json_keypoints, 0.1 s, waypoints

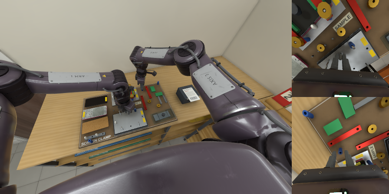R 631 -134 58, 0 0 -100, -92 38 0, 27. L 442 13 57, 0 0 -100, -70 -71 0, 11. Base. Camera 128 -21 625, 57 -16 -81, -27 -96 0
{"right": {"points": [631.1, -134.9, 177.7, 652.6, -143.4, 57.7, 609.2, -125.4, 57.8]}, "left": {"points": [442.8, 12.2, 177.4, 431.5, 1.6, 57.4, 453.2, 23.5, 57.4]}, "base": [0.0, 0.0, 0.000]}

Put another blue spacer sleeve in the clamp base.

{"right": {"points": [630.6, -133.4, 170.7, 652.2, -142.0, 50.6, 608.8, -124.0, 50.7]}, "left": {"points": [442.0, 11.9, 169.8, 434.6, 5.6, 49.8, 448.6, 19.8, 49.8]}, "base": [-0.2, 0.6, 0.000]}
